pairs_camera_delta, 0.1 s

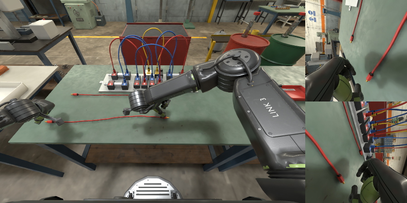R 68 51 581, 62 61 50, 8 -68 73, 13, tips 17 27 107, 17 67 108, 6 44 74, -10 40 66, -22 39 59. L -537 76 559, -63 56 54, 0 69 -73, 13, tips 17 -27 107, 17 -67 108, 7 -44 74, -10 -40 66, -22 -39 59. Base. Head 0 49. Camera 526, 0 -66 -75

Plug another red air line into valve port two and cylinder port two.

R: position x=-1 y=+3 z=+0 rotation rx=-0.6 ry=+0.5 rz=-1.3 grip=+1 thumb thumb_x=+0 thumb_y=+0 thumb_z=+0 index index_x=+0 index_y=+0 index_z=-1 middle middle_x=-1 middle_y=+0 middle_z=+0 ring ring_x=+0 ring_y=+0 ring_z=+0 little little_x=+0 little_y=+0 little_z=+0 | L: position x=-8 y=+3 z=-2 rotation rx=-0.7 ry=-0.7 rz=+1.2 grip=+1 thumb thumb_x=+1 thumb_y=+0 thumb_z=+1 index index_x=+0 index_y=+0 index_z=+0 middle middle_x=+0 middle_y=+0 middle_z=+0 ring ring_x=+0 ring_y=+0 ring_z=+0 little little_x=+0 little_y=+0 little_z=+0 | base forward=+0 left=+0 turn_left=+0.0
